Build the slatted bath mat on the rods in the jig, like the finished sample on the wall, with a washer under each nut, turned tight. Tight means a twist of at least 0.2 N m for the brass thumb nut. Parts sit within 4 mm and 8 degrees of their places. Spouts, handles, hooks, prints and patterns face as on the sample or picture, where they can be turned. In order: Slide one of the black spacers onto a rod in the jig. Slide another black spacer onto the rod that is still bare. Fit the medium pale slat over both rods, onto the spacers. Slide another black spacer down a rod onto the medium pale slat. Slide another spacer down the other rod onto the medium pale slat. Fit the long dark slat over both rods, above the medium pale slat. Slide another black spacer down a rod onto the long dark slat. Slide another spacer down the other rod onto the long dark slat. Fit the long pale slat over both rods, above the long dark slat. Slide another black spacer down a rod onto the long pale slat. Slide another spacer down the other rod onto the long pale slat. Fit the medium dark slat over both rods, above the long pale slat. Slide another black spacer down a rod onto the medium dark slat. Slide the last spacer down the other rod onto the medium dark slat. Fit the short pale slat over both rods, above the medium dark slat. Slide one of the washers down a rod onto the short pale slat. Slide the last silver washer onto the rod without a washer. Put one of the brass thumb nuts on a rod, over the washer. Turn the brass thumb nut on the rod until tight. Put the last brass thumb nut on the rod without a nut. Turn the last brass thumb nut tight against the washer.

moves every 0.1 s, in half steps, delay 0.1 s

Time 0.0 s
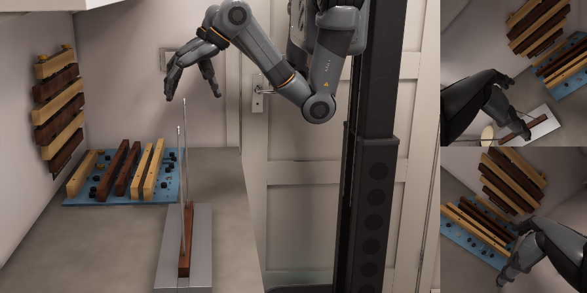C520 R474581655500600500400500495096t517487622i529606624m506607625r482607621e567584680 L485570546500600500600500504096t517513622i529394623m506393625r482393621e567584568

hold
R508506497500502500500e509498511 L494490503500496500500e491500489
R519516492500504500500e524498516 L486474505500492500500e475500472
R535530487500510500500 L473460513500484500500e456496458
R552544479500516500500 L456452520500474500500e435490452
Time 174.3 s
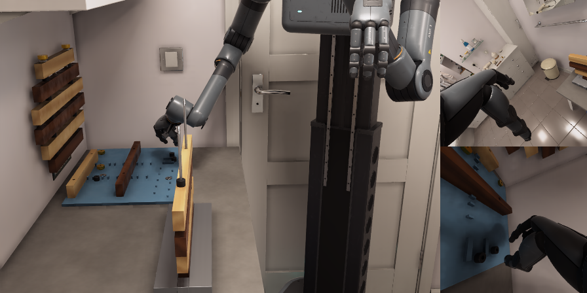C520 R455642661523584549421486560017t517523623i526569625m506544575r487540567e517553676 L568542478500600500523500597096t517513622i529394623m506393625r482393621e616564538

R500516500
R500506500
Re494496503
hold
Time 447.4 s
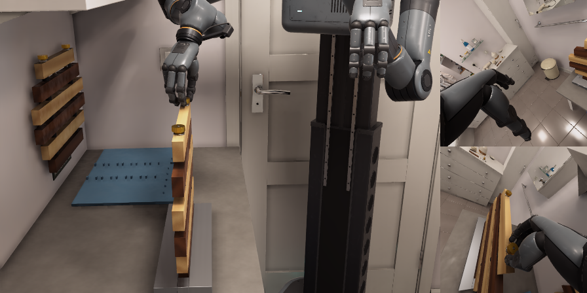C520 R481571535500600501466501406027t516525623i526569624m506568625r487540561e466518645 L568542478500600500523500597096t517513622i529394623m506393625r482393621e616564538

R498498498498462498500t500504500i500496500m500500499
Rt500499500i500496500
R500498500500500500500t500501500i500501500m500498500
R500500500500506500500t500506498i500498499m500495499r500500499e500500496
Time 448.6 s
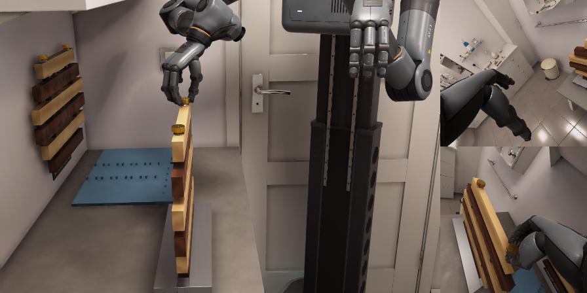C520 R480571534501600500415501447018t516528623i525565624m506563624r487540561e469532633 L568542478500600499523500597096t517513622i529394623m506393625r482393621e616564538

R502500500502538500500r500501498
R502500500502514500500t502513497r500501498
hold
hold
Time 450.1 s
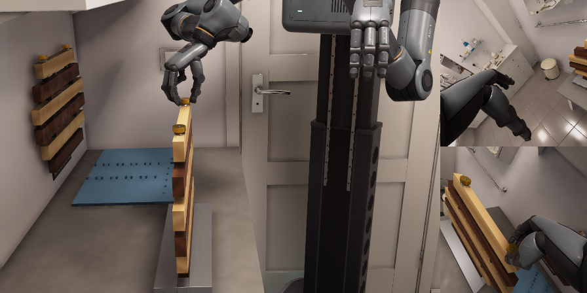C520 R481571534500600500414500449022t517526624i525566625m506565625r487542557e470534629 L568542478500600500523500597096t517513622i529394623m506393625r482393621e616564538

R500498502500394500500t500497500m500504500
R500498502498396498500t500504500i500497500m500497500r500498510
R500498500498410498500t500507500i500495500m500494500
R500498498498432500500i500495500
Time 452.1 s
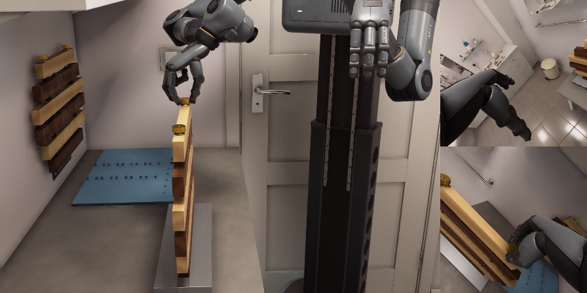C520 R481571534501600500403501478018t517529624i525563624m506564625r487541557e472537623 L568542478500600500523500597096t517513622i529394623m506393625r482393621e616564538

Rt501511497i500496499m500493497
R500500500500498500500t500504499i500499500m500498499
R500500500500494500500t500499500i500501500m500501500r500499501
R500500500500478500500t500499500i500501500m500501500
R500500502498458500500t500498500i500502500m500502500
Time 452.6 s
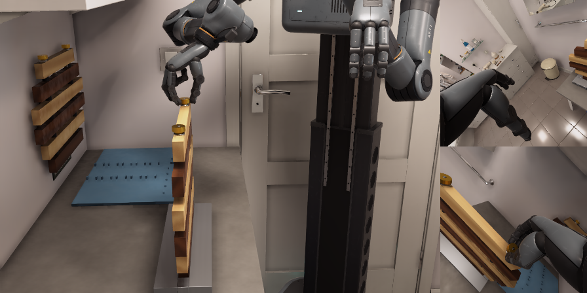C520 R480571534500600501403501475020t516528624i525564624m506565625r487542557e472537624 L568542478500600500523500597096t517513622i529394623m506393625r482393621e616564538

R500500502498438500500t500498500i500503500m500502500e477456560
R500498502500426500500t500495500i500505500m500506500r500500501
R500498502500420500500m500504500r500499505
R500498500498420500500t500505500i500498500m500495499r500499509
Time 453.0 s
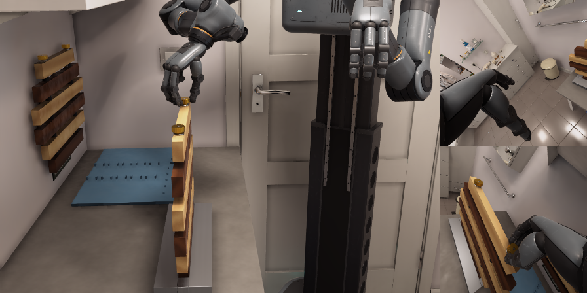C520 R481571534500600501422501437026t516525624i525568624m506568625r487541558e468529635 L568542478500600500523500597096t517513622i529394623m506393625r482393621e616564538

R500498500498432500500m500493499
R500498500500448498500t500507499i500496500m500494499e491450531
R500498500500472498500t500501500i500496500m500499500
R498500498498492500500i500496501
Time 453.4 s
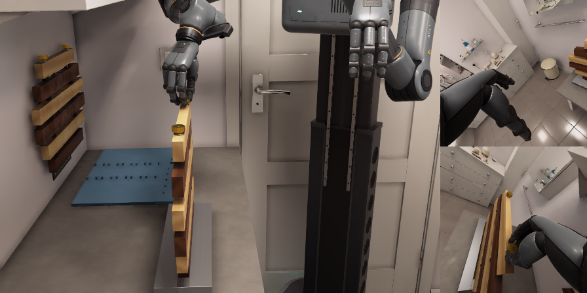C520 R481571535500600501464501407021t517528624i525566624m506565625r487540566e466517645 L568542478500600500523500597096t517513622i529394623m506393625r482393621e616564538

Ri500496500
R500500500500500500500i499494500
R500500500500504500500t500506498i500498499m500498499
R500500500500528500500t501511497i500496498m500495498r500500498
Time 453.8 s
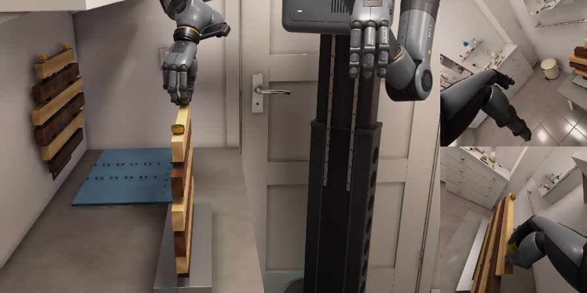C520 R481571534500600500467500406020t517527624i525563625m506565625r487540567e465516645 L568542478500600500523500597096t517513622i529394623m506393625r482393621e616564538

R500502500502554498500t501516496i500494498m500494498r500500497
R500500500502580498500i499493498m500493498r500500497
R500500500502600500500r500500497
R500502500502608502500m500492497r500500497e526574407
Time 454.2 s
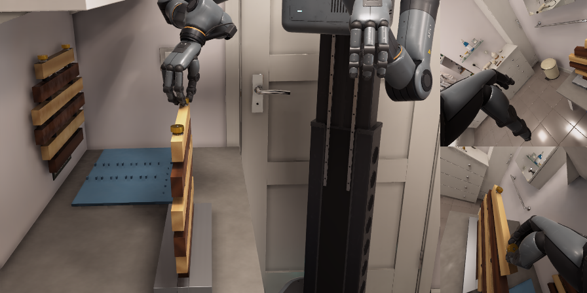C520 R481571534501600500434501425017t516530623i525563625m506565625r487540564e467525639 L568542478500600500523500597096t517513622i529394623m506393625r482393621e616564538

R502502502502604502500t502513497r500500497
R502502502502586500500e521528418
R504502500502564500500r500500497e475444430
R500500502500540500500e462418453
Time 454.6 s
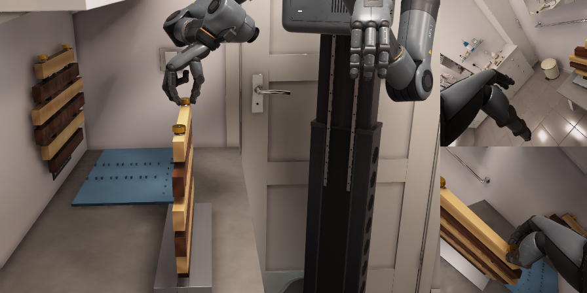C520 R481571533501600500401501490017t516529624i525562625m506565624r487540561e473537620 L568542478500600500523500597096t517513622i529394623m506393625r482393621e616564538

R494500505500518500500
Rt504514496m500493498r500501498
hold
Rt503513496i500495498m500494498r500501499
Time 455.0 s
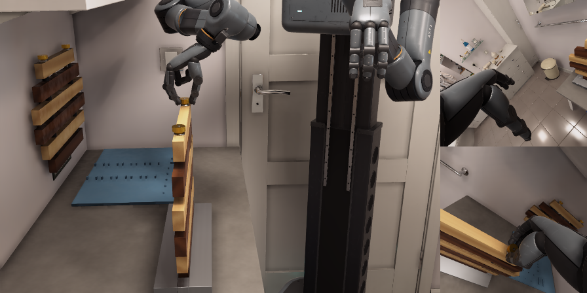C520 R480571534500600500400500509017t516529624i525561625m506565624r487540558e468527614 L568542478500600500523500597096t517513622i529394623m506393625r482393621e616564538

Rt501506499i500497499m500497499e496492500
R502500502500496500500t499500500i500499500m500500499r500499501
R500500502500480500500t499499500i500501500m500501500e485470513
R500500502500458500500t499498500i500501500m500502500
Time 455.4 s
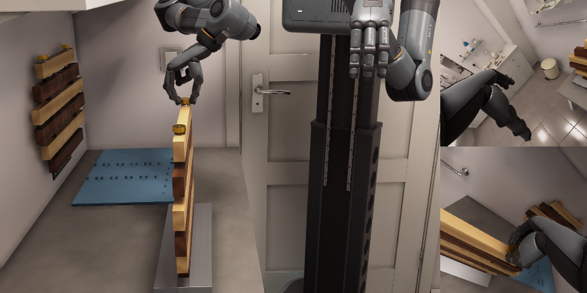C520 R480571534500600500400500508019t516528624i525562625m506565625r487541557e467526614 L568542478500600500523500597096t517513622i529394623m506393625r482393621e616564538

R500500502500434500500t500498500i500502500m500503500e479454554
R502500502500416500500t501502500i500499500m500499500r500500505
R500498502500418500500m500495500r500500509
R500498502498432500500m500495500
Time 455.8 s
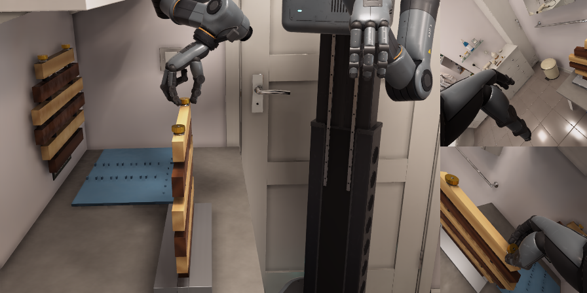C520 R480571534500600501407500463023t516526624i525565625m506567624r487540559e463516625 L568542478500600500523500597096t517513622i529394623m506393625r482393621e616564538

R502498500498456500500t500503499i500497499m500500499
Rt500509498i500495499m500499499r500501500
Rt500513496i499493498m500497498r500500497
Rm500495499
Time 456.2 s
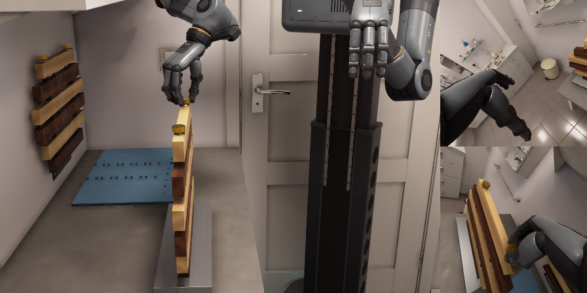C520 R480571534500600501425500434020t517528624i525564625m506565624r487540566e462510633 L568542478500600500523500597096t517513622i529394623m506393625r482393621e616564538

Rt501510498m500496499r500500497
R500498500500518498500t501510498r500500497
R500498500500546498500i500495499r500500497
R500500498500574500500r500500497
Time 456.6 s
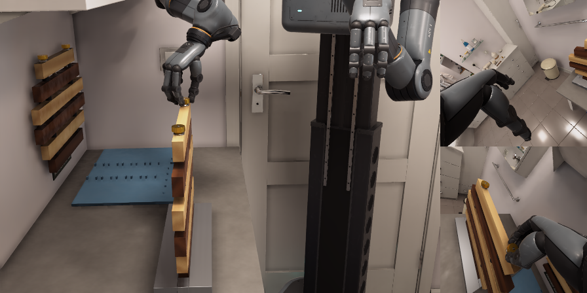C520 R481571534501600500421501438018t516529624i525563625m506565625r487540562e462511632 L568542478500600500523500597096t517513622i529394623m506393625r482393621e616564538

R500500498502596500500t502511497m500495498r500500497
R502500500502602500500t503512497i500494498m500494498e518536408
R504502500502598500500t504514496m500493497r500501498e508480407
R502500500502588500500e498432414
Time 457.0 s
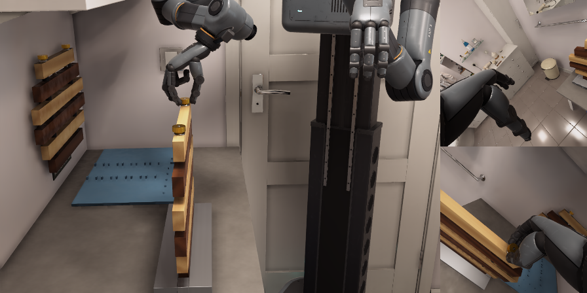C520 R480571534501600500400501499018t515530624i525562625m506566625r487540559e465521616 L568542478500600499523500597096t517513622i529394623m506393625r482393621e616564538

R498500502502576500500r500501499e500426430
R498498502502556500500r500501499e504450453
R500498502500528500500t506514496r500501499
hold
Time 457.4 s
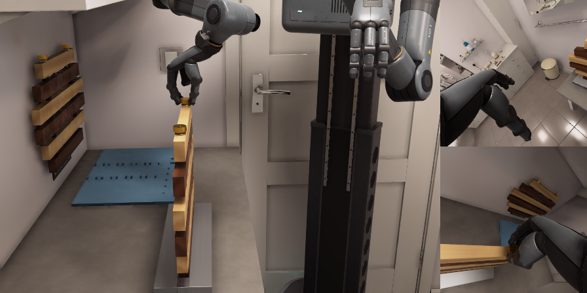C520 R480571534500600501415500553017t514530623i525562625m506566624r487542557e465509601 L568542478500600500523500597096t517513622i529394623m506393625r482393621e616564538

R500498504500500500500
hold
hold
hold
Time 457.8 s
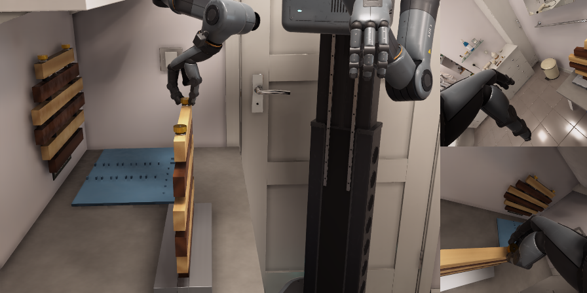C520 R480571534500600500417500555018t515530623i525562625m506565624r486542557e465508600 L568542478500600500523500597096t517513622i529394623m506393625r482393621e616564538

hold
R500498500500490500500t505512497m500494498e496482502
R500498500500476500500t502506499i500498499m500497499e494468503
R502498500500458500500t500499500i500501500m500501500
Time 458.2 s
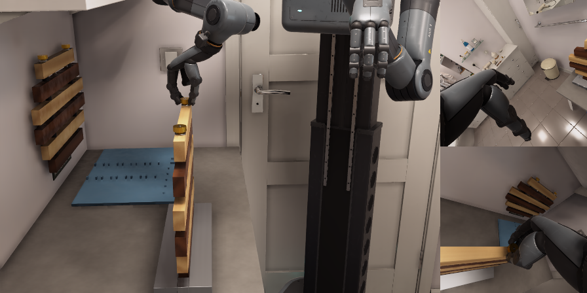C520 R480571534500600501414500550018t516530624i525562625m506566624r486542557e465507601 L568542478500600500523500597096t517513622i529394623m506393625r482393621e616564538

R502498500500442500500
R502498500498422500500t499498500i500501500m500502500e483470552
R502500500498406500500t499498500i500502500m500502500
R502500502500414500500t499496500i500504500m500504500
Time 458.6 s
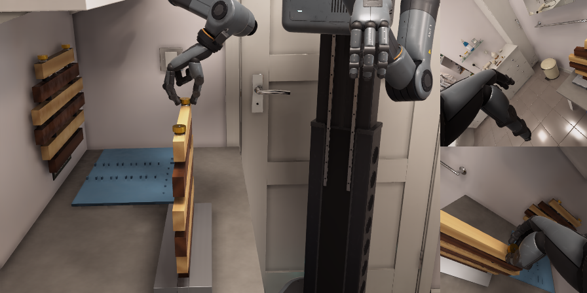C520 R480571534500600500400500502022t515527624i525565625m506568624r486542557e462501607 L568542478500600500523500597096t517513622i529394623m506393625r482393621e616564538

R502498504500434500500t500493500i501507500m500507500r500499504
R502500502500462500500t501495500r500499505
R500500498498486500500t502497500m500502500r500499505
Rm500498500r500499505
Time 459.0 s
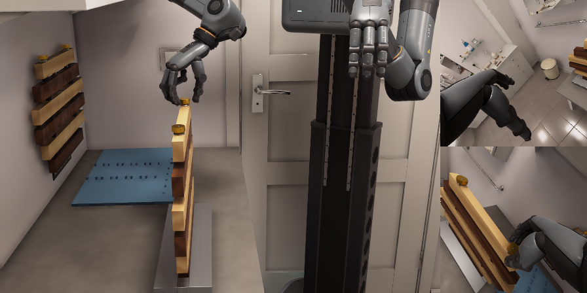C520 R481571534500600501408500461035t516522624i526571625m506575625r487541561e460497619 L568542479500600499523500597096t517513622i529394623m506393625r482393621e616564538

R500500498500500498500t501500500r500499505
hold
hold
hold
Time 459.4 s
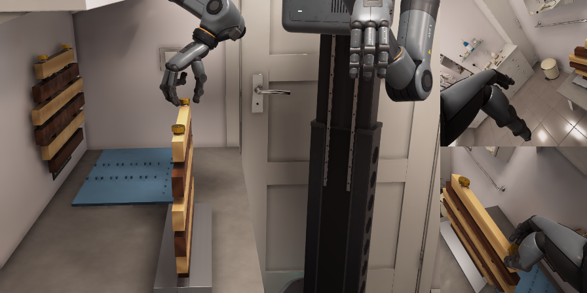C520 R481571534501600500408501461034t517521624i526572625m506572624r487540566e460496620 L568542478500600500523500597096t517513622i529394623m506393625r482393621e616564538

hold
R498500502t500505500i500495500m500495500
R496500504
R496500504t500505500i499495500m500495500
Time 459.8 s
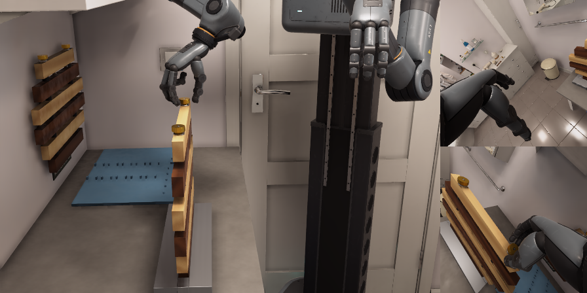C520 R480571534501600500408501461029t517524624i526570625m506570625r487540566e460496620 L568542478500600500523500597096t517513622i529394623m506393625r482393621e616564538

R498500502500502500500t500505500i499495500m500495500
R500500500500516500500t500504500i499495500m500495500
R500500500500532500500t500505500i499494500m500495500
R500500500500536500500t500505499i500497499m500498499
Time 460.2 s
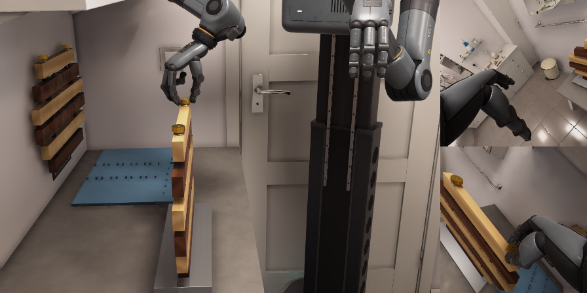C520 R480571535501600500405501469020t517528624i525564625m506565625r487540566e460497619 L568542478500600499523500597096t517513622i529394623m506393625r482393621e616564538

R502502500502534500500t502516495i499493497m500494497r500500498
R500502500502532500500t504526491i499489496m500489495r500500497
R500500502500530500500t505527490i499487496m500488495
R500500502500528500500t507525491r500500497
